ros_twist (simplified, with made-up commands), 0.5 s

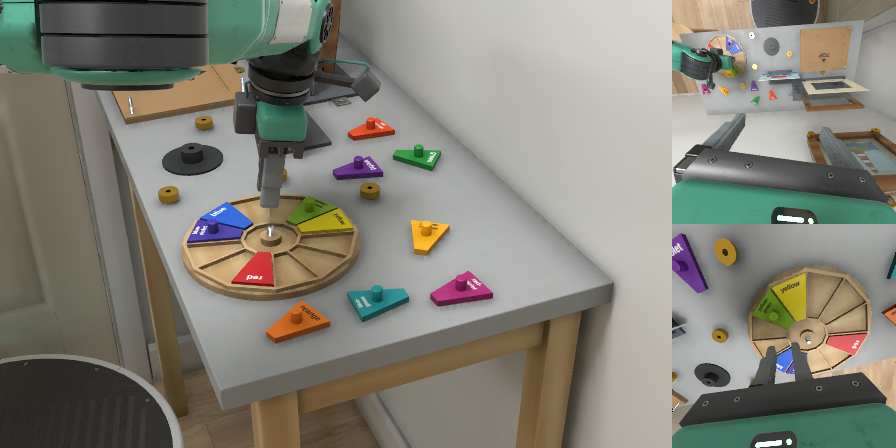R 451 -185 854, -15 5 -99, 4 -100 -6, 23. L 516 86 1308, 0 0 -100, 0 100 0, 110. Camera 425 -1093 1383, 9 84 -54, 99 -13 -2

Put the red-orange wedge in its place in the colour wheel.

right_twist: {linear: {x: 0.181, y: 0.136, z: 0.002}, angular: {x: 0.12, y: -0.18, z: 1.37}}
right_gripper: {position: 0.023}
left_twist: {linear: {x: 0.001, y: 0.000, z: 0.000}, angular: {x: 0.00, y: 0.00, z: 0.00}}
left_gripper: {position: 0.110}
